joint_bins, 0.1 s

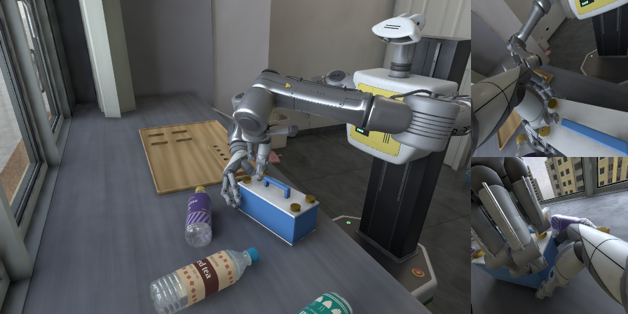R joints 65 45 -68 106 50 -29 96, 674 61 40, -16 80 -58, 98 20 0, 104, tips 9 -11 133, 26 111 135, 7 113 135, -11 44 70. L joints 95 43 -73 75 135 -84 -72, 646 58 108, 0 0 -100, 58 82 0, 40, tips 14 -23 134, 26 -79 136, 7 -79 135, -11 -44 70. Torso joints 481. Base. Camera 1076 702 521, -43 -79 -43, -88 48 0

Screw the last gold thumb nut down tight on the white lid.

128 128 128 128 128 128 128 254 128 128 128 128 128 128 128 128 128 128 128 128 129 128 129 127 128 127 128 98 128 128 128 128 128 128 128 128 128 128 128 128 128 128 128 128
